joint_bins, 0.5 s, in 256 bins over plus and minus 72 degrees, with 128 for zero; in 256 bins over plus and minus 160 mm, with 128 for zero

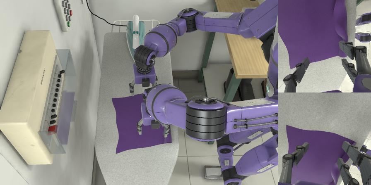R joints 66 50 -45 101 -112 99 138, 545 -142 956, 1 0 -100, -99 -12 -1, 92. L joints 121 47 -121 105 -77 48 -12, 513 63 956, 0 0 -100, -99 -12 0, 93. Torso joints 507. Camera 568 683 2072, 0 -59 -81, -100 1 -1

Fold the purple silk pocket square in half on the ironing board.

123 125 123 123 122 120 121 176 119 122 126 121 123 123 133 176 128
